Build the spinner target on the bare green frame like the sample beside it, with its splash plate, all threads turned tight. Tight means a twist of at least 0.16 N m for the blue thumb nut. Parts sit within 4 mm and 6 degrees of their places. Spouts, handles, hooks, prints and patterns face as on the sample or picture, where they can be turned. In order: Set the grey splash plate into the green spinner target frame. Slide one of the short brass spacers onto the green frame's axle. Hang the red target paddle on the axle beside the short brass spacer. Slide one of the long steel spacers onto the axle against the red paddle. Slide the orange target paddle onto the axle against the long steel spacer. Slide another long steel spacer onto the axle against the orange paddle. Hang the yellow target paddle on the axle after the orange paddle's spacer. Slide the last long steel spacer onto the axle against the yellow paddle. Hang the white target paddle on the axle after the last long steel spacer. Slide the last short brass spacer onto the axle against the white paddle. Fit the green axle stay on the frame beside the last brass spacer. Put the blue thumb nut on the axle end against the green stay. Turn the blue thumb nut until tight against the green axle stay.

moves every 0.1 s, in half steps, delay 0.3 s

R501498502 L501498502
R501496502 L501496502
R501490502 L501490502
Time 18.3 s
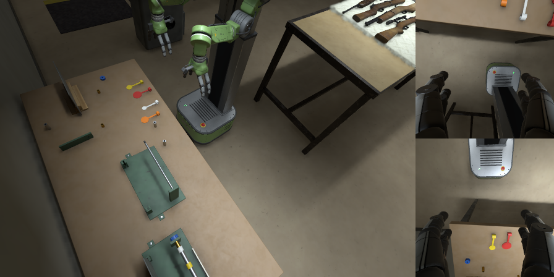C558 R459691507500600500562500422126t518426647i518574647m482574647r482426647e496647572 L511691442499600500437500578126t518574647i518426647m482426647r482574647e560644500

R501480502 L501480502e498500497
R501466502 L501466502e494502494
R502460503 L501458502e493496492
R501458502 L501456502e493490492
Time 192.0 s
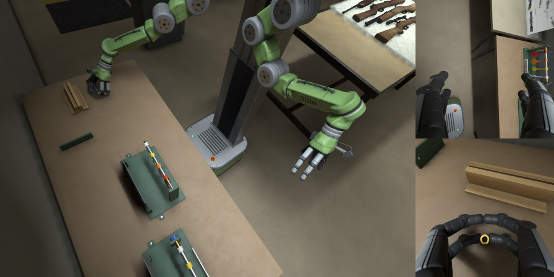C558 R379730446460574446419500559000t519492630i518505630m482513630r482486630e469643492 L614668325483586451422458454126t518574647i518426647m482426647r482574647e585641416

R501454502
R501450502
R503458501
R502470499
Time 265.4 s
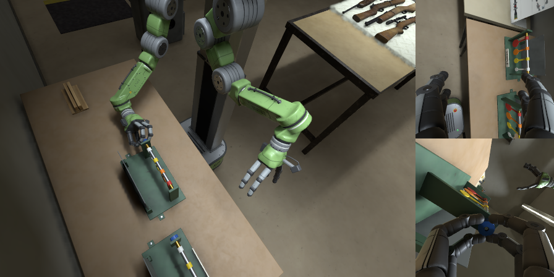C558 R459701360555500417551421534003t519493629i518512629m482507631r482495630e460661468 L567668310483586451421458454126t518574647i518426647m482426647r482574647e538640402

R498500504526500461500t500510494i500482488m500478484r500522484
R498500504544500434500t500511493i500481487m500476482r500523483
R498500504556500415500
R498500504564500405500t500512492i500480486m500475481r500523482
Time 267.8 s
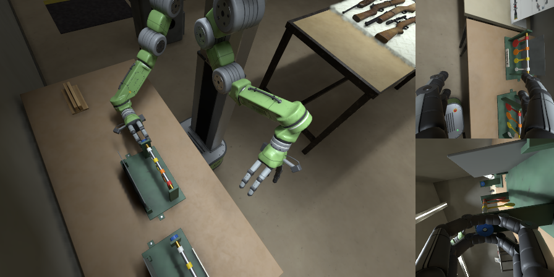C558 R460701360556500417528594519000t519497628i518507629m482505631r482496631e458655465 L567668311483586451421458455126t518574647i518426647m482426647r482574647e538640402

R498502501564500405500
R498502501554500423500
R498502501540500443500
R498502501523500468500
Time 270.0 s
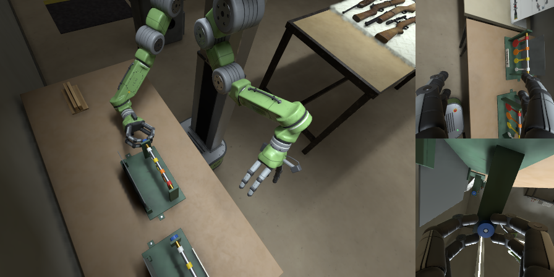C558 R459701360555500417574547549018t519483631i518517631m482517631r482483631e457653463 L567668310483586452421458454126t518574647i518426647m482426647r482574647e538640402

R501498502434500596500
R502498503436500595500
R502500503436500595500
R500500504434500596500
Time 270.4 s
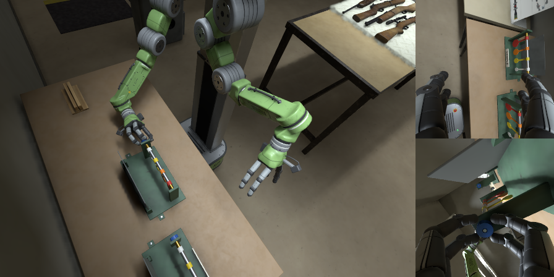C558 R459701360556500417530593520018t519483631i518517631m482517631r482483631e458655464 L567668310483586451421458454126t518574647i518426647m482426647r482574647e538640402

R499498503434500596500
R499498503436500595500
R501500502436500595500
R502500503436500595500
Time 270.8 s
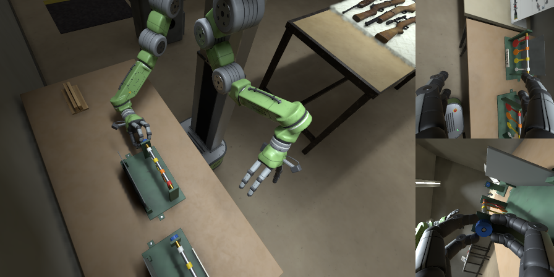C558 R459701360556500417457586471018t519483631i518517631m482517631r482483631e459658466 L567668310483586452421458454126t518574647i518426647m482426647r482574647e538640402

R502500503435500598500
R499498503435500598500
R499498503434500596500
R499500503436500595500
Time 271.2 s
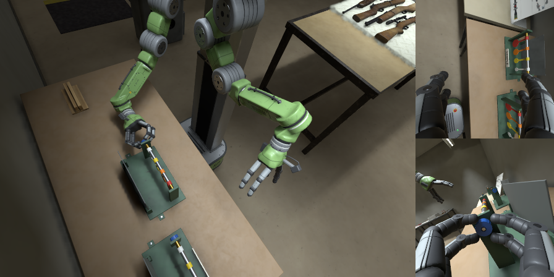C558 R459701360556500417421532447018t519483631i518517631m482517631r482483631e459659466 L567668310483586452421458454126t518574647i518426647m482426647r482574647e538640402

R501500502436500595500
R500498500436500595500
R501498502436500595500
R500500504436500595500
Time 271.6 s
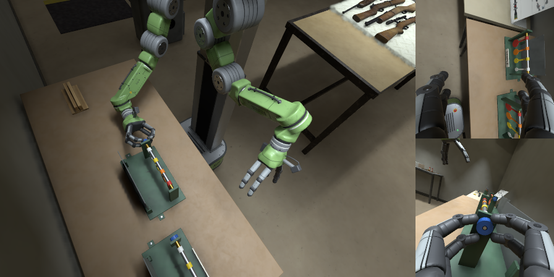C558 R459702360555500417431444454018t519483631i518517631m482517631r482483631e460660467 L567668310483586451421458454126t518574647i518426647m482426647r482574647e538640402

R499498503434500596500
R499498503435500598500
R499498503435500598500
R499500503444500585500
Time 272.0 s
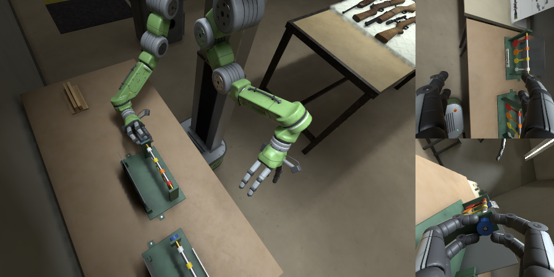C558 R459702360555500417486401491018t519483631i518517631m482517631r482483631e460661467 L567668310483586452421458454126t518574647i518426647m482426647r482574647e538640402

R501498502454500567500
R501498502470500544500t500504500i500495500m500495500r500505500
R501498502486500520500
R499498503t500504500i500495500m500495500r500505500
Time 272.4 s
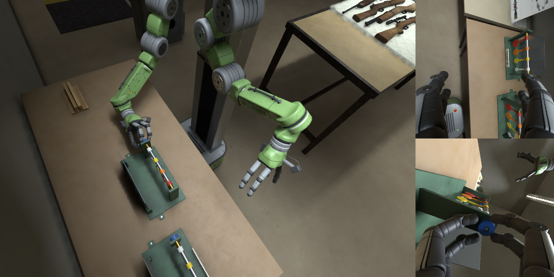C558 R459702360555500417539412526018t519483631i518517631m482517631r482483631e460661467 L567668310483586452421458454126t518574647i518426647m482426647r482574647e538640402

Rt500503500i500499500m500495500r500505500
Rt500503500m500495500r500505500
Rt500503500i500501500m500494500r500505500
Rt500504500m500494499r500505500
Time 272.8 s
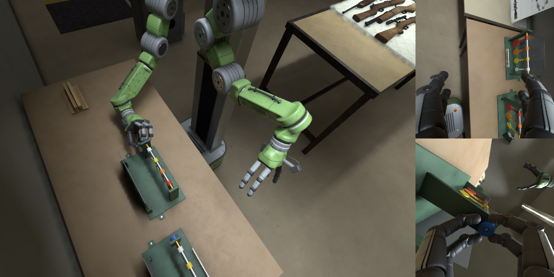C558 R459702360555500417551421534010t519488631i518513631m482512631r482488631e460661468 L567668310483586451421458454126t518574647i518426647m482426647r482574647e538640402

Rt500504500m500494499r500505500
Rt500504500
Rt500502498i500493497m500493496r500505497
Rt500507494i500484491m500485489r500513490
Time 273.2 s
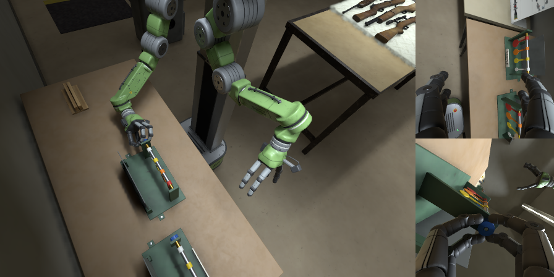C558 R459701360555500417551421534007t519491631i518514631m482508632r482493631e460661468 L567668310483586451421458454126t518574647i518426647m482426647r482574647e538640402

Rt500509492i500481488m500481486r500517487
Rt500511492i500481488m500479485r500519486
Rt499511493i500481487m500478484r500521484
Rt499511492i500479485m500476482r500523482
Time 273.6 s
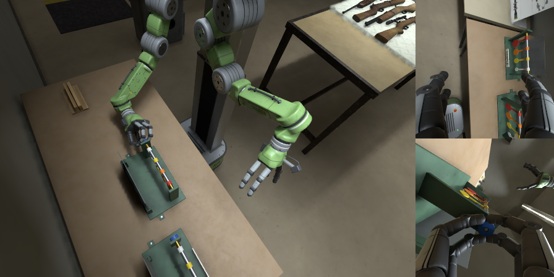C558 R459701360555500417551421534000t519496628i518509629m482505630r482496630e460661467 L567668310483586451421458454126t518574647i518426647m482426647r482574647e538640402

Rt500511492
Rt500512492
R498500504507500489500i500479485
R498500504520500471500m500476481r500523481
R498500504537500445500i500478485
R498500504553500421500t500512491
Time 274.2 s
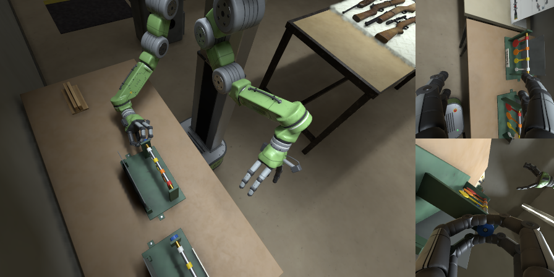C558 R459701360555500417551421534000t519497628i518508629m482505630r482496630e460661468 L567668311483586451421458454126t518574647i518426647m482426647r482574647e538640402

R498500501563500403500
R498500501569500398500
R497500502569500398500
R497500502569500398500
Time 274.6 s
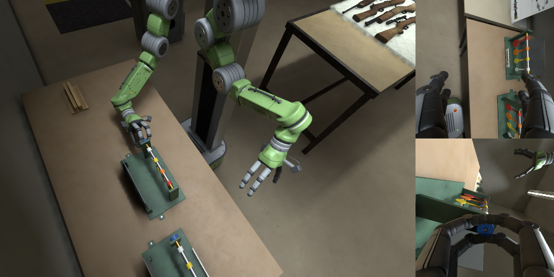C558 R460701360555500417512401508000t519497628i518508629m482505631r482496630e460661468 L567668310483586451421458454126t518574647i518426647m482426647r482574647e538640402

R497500502568500396500
R497500502568500396500
R497500502569500398500
R497500502569500398500
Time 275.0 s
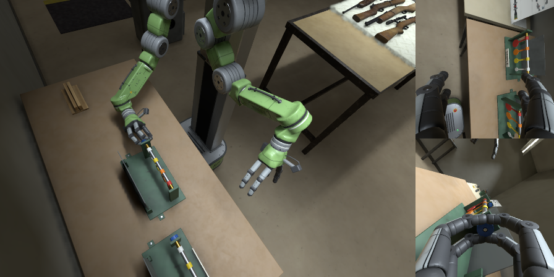C558 R460701360556500417446425463000t519497628i518508629m482505631r482496630e460660467 L567668311483586451421458455126t518574647i518426647m482426647r482574647e538640402

R497500502569500398500
R498502501570502395500i500479484
R498502501571502397500
R497502502569500398500
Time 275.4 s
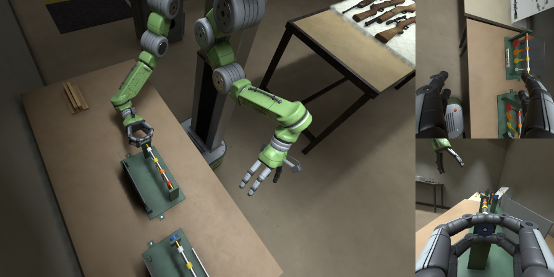C558 R460701360556500417417501444000t519497629i518507629m482505631r482496631e460660467 L567668311483586451421458455126t518574647i518426647m482426647r482574647e538640402

R497502502568500396500
R497502502568500396500e494486490
R497502502569500398500
R497502502569500398500
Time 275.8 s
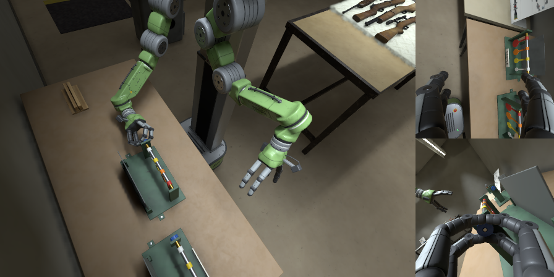C558 R460701360555500417439569460000t519497629i518507629m482504631r482496631e460659467 L567668311483586451421458455126t518574647i518426647m482426647r482574647e538640402

R497502502571500397500
R498502501571500397500
R498502501563502406500
R497502502549502426500e494486490
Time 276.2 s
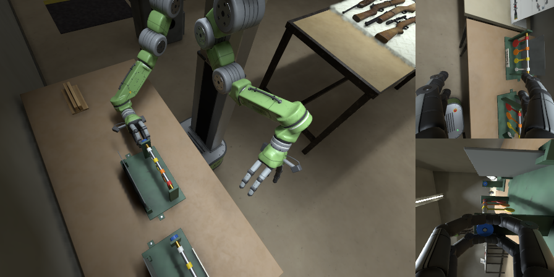C558 R460701360556500417513599508000t519497629i518507629m482504631r482496631e458656465 L567668311483586451421458455126t518574647i518426647m482426647r482574647e538640402

R497502502536500448500
R497502502525500464500
R497502502517500474500
R498502501514500480500
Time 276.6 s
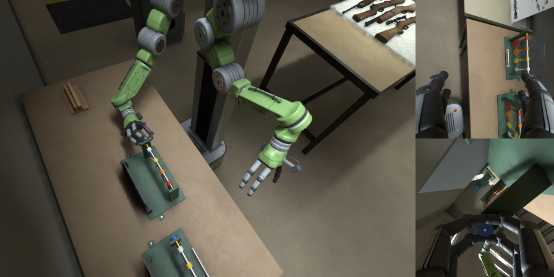C558 R460701360555500417560569540000t519497629i518507629m482505631r482496631e458654464 L567668311483586451421458455126t518574647i518426647m482426647r482574647e538640402

R497502502513500483500
R497502502510500485500
R498502501509502488500
R498502501507502489500
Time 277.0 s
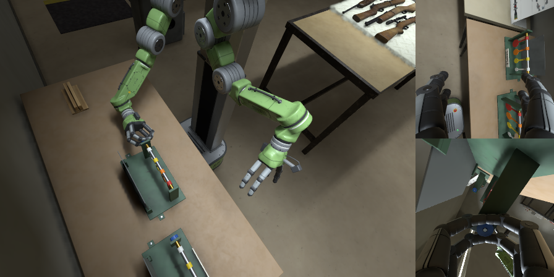C558 R460701360556500417573548549000t519497629i518507629m482505631r482496631e457653463 L567668311483586451421458455126t518574647i518426647m482426647r482574647e538640402

R497502502506500491500
hold
hold
hold
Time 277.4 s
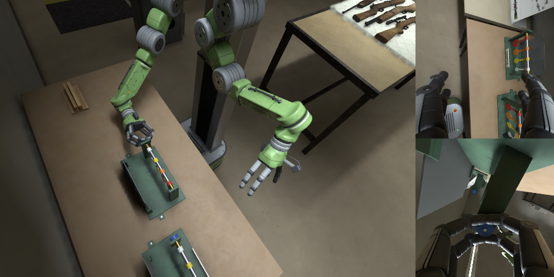C558 R460701360555500417577539551000t519497629i518507629m482505631r482496631e457653462 L567668311483586451421458455126t518574647i518426647m482426647r482574647e538640402

R498502501503500493500
R498502501505500490500
R498502501507500489500
R498502501509502488500
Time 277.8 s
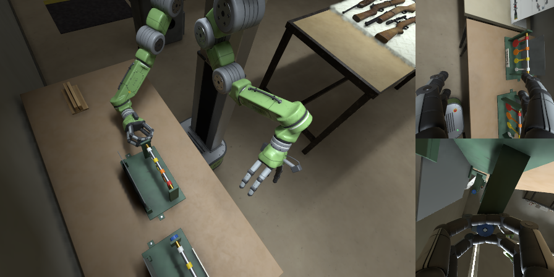C558 R460701360556500417577537552000t519497629i518507629m482505631r482496631e457652462 L567668311483586451421458455126t518574647i518426647m482426647r482574647e538640402

R498502501511502487500
R498502501511500484500
R497502502511500484500
R497502502510500485500i500479484
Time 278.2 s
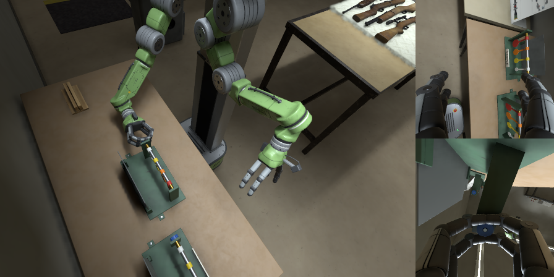C558 R460701360555500417580528553000t519497629i518507629m482505631r482496631e457652462 L567668311483586451421458455126t518574647i518426647m482426647r482574647e538640402

R498502501509500488500
R498502501507500489500
hold
hold
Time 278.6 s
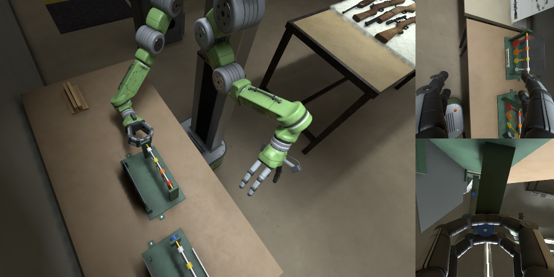C558 R460701360556500417582517555000t519497629i518507629m482505631r482497631e456652462 L567668311483586451421458455126t518574647i518426647m482426647r482574647e538640402

Rr500522481
Rt499507494i500486490m500483487r500515487
Rt500495500i500499498m500499496r500499496
Rt500487503i500509501m500510500r500488500
Rt500487503i500511501m500512500r500487500
Rt500489502i500511502m500511501r500487502
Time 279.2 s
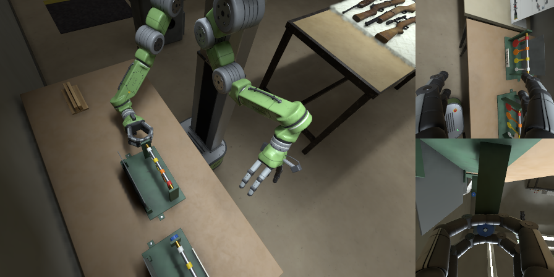C558 R460701360556500417582514555000t519495628i518507629m482505630r482496630e456652462 L567668311483586451421458455126t518574647i518426647m482426647r482574647e538640402

Rt500497500i500507502m500508501
Ri500502501m500505501r500498501
R500498504498500504500i500499500m500501500
R502498503486500520500m500498500
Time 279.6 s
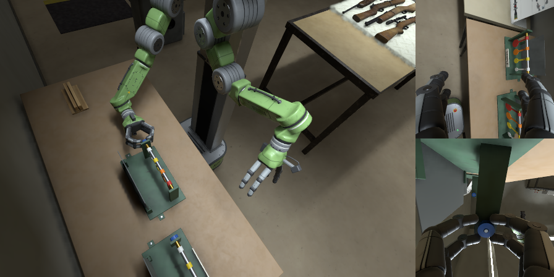C558 R459702360555500417582513555019t519482631i518517630m482517630r482484630e456652462 L567668310483586452421458454126t518574647i518426647m482426647r482574647e538640402

R502498503473500540500
R501498502454500567500
R499498503440500590500
R499498503432500600500
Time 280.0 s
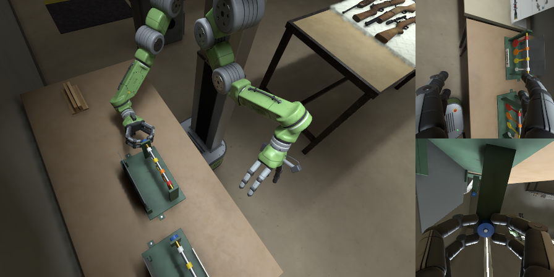C558 R459702360555500417580529553019t519483631i518517631m482518631r482483631e457652462 L567668310483586451421458454126t518574647i518426647m482426647r482574647e538640402

R499498503433500599500
R501498502445500582500
R502498503459500560500t500502500i500497500m500497500r500503500
R502498503477500532500t500505500i500495500m500495500r500506500
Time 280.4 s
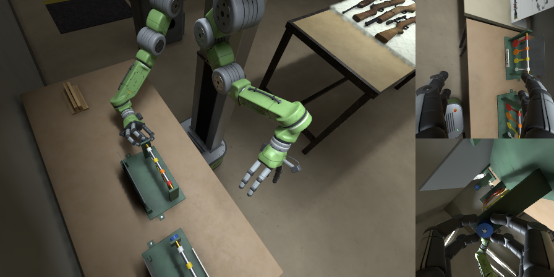C558 R459701360556500417546584531018t519483631i518517631m482517631r482483631e458654464 L567668310483586452421458454126t518574647i518426647m482426647r482574647e538640402

Ri500495500m500495500
Rt500504500i500495500m500495500r500506500
R500500504500500500500t500503500i500495500m500495500r500501499
Rt500503500i500495500m500499500r500500499
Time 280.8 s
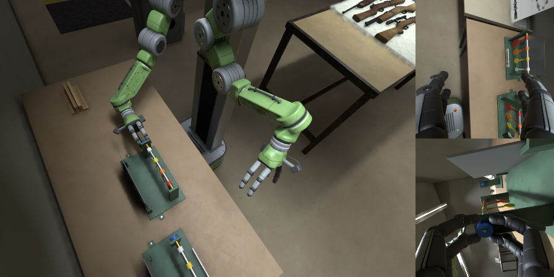C558 R459701360556500417511599508010t519487631i518513631m482513631r482487631e458656465 L567668310483586452421458454126t518574647i518426647m482426647r482574647e538640402

Rt500504500i500495500
Rt500504500i500495500
Rt500504500
Rt500500499i500499499m500498499r500502499
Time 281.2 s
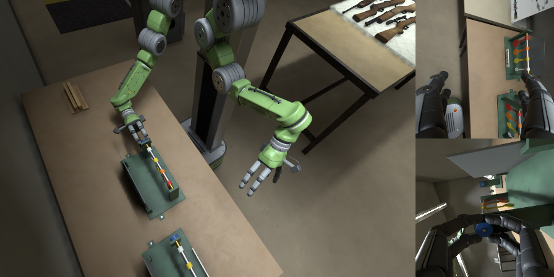C558 R459701360556500417511599508002t519490631i518508631m482511631r482488631e458656465 L567668310483586451421458454126t518574647i518426647m482426647r482574647e538640402

Rt500505495i500490493m500489494r500511494
Rt500511491i500482486m500481487r500519488
R499498503501500497500t500513490i500479484m500478484r500521485
R497498502510500482500t499515490i500478483m500480485r500522484
R497498502523500465500m500482487
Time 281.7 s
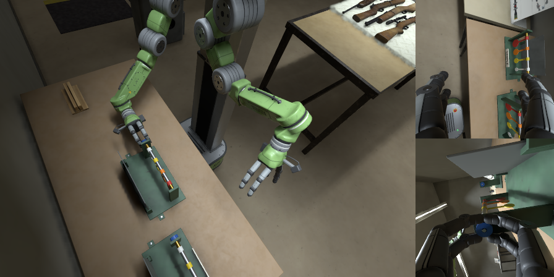C558 R460701360556500417511599508000t519493630i518505630m482508630r482490630e458656465 L567668310483586452421458454126t518574647i518426647m482426647r482574647e538640402

R497498502539500441500i500478483r500520486
R497498502551500425500t500515489i500478482m500480486
R497498502546500430500
R496500500537500445500t500517488i500479481m500478485r500518485
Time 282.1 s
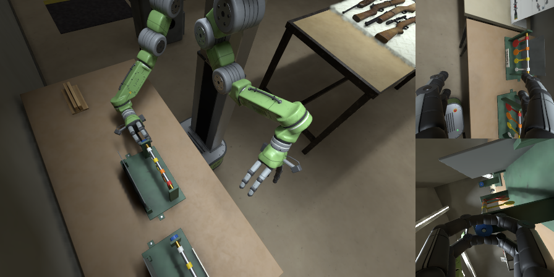C558 R460701360556500417527595518000t518494630i518503630m482505628r482495628e458656465 L567668310483586451421458454126t518574647i518426647m482426647r482574647e538640402

R497500502527500460500r500518485
R496500500521500469500i500479481m500477484
R498500501517500474500r500518484
R498502501513500478500
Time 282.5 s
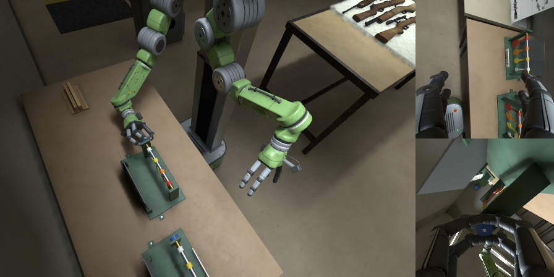C558 R460701360556500417562566542000t519493630i518501630m482507629r482497629e458654464 L567668311483586451421458455126t518574647i518426647m482426647r482574647e538640402

R498502501512500481500i500480481
R498502501511500484500
R498500501511502487500
R496500500509500488500
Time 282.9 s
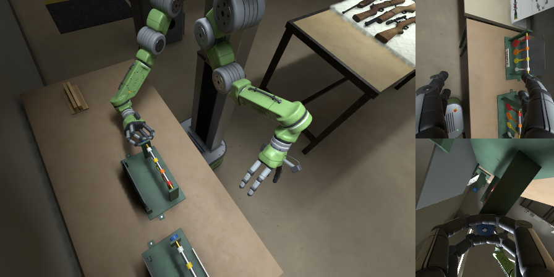C558 R460701360556500417571552547000t519492630i518501630m482508629r482498629e457654463 L567668311483586451421458455126t518574647i518426647m482426647r482574647e538640402

hold
hold
hold
Rt500516489i500483483m500478485r500514486
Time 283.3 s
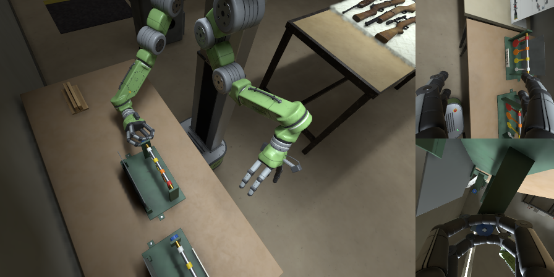C558 R460701360556500417575543550000t519493630i518501630m482508629r482498629e457653463 L567668311483586451421458455126t518574647i518426647m482426647r482574647e538640402

Rt500505495i500496492m500490494r500503494
Rt500493500i500512499m500505500r500488500
Rt500488502i500518501m500511502r500483502
Ri500521502r500481503
Rt500494500i500522503r500479504
Rt500498499i500512501r500489502
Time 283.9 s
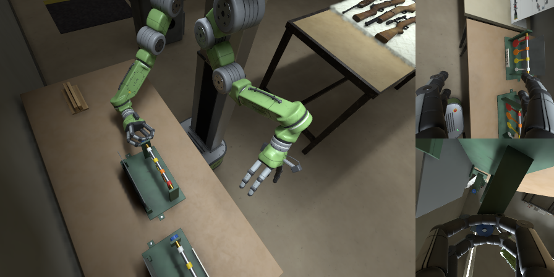C558 R460701360556500417575543550000t519492629i518501629m482509628r482498628e457653463 L567668311483586451421458454126t518574647i518426647m482426647r482574647e538640402

Ri500501500r500499500
R504498502i500496500r500503500
hold
hold
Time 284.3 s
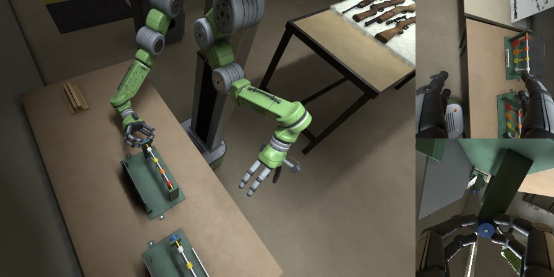C558 R459701360556500417575542550026t519481631i518523630m482518631r482478631e457653463 L566668310483586451421458455126t518574647i518426647m482426647r482574647e538640402

hold
R497500507
R495498508
R492498514e499496505
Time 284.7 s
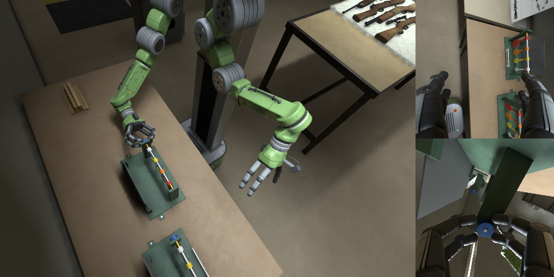C558 R459701360556500417575542551023t519481630i518519630m482519631r482480631e457653463 L567668310483586452421458454126t518574647i518426647m482426647r482574647e538640402

R490496522e500496512
R487492533498500504500e506498525
R485480544492500510500e514500538
R488468554487500517500t500494500i500506500m500507500r500494500e526500550
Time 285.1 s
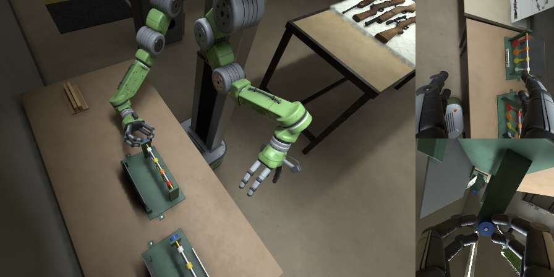C558 R458701362556500417575542551023t519481630i518519630m482519631r482481631e457653464 L567668310483586452421458454126t518574647i518426647m482426647r482574647e538640402

R494456560482500525500t500489500i500511500m500512500r500489500e536496560
R500448558480500529500
R503448555479500527500
R503458543485500521500
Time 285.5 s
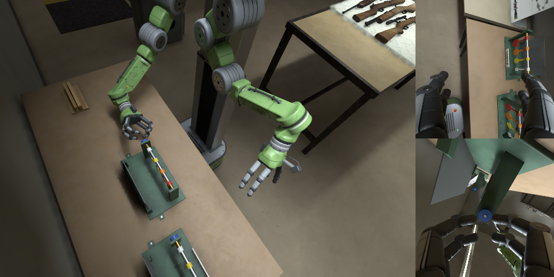C558 R456698369555500417573549548025t519479631i518520630m482520631r482480631e460653471 L567668310483586452421458454126t518574647i518426647m482426647r482574647e538640402

R500474528489498513500
R499486514492498507500
R500492507
R499496503498500501500
